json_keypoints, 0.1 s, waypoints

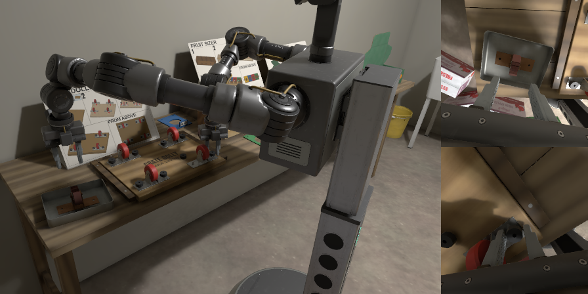R 430 -50 42, 0 0 -100, -67 -74 0, 31. L 642 441 173, 0 0 -100, -47 -88 0, 52. Base. Camera -216 1004 751, 44 -76 -48, -85 -52 4
{"right": {"points": [430.0, -50.4, 162.5, 447.3, -31.4, 42.4, 412.9, -69.5, 42.5]}, "left": {"points": [642.2, 440.5, 293.0, 625.5, 409.1, 173.0, 658.8, 472.4, 173.1]}, "base": [0.0, 0.0, 0.000]}

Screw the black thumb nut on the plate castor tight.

{"right": {"points": [429.8, -50.5, 162.7, 427.9, -25.1, 42.7, 432.1, -76.3, 42.7]}, "left": {"points": [642.1, 441.1, 292.5, 625.4, 408.9, 172.7, 658.5, 472.3, 172.4]}, "base": [-0.4, 0.0, 0.000]}
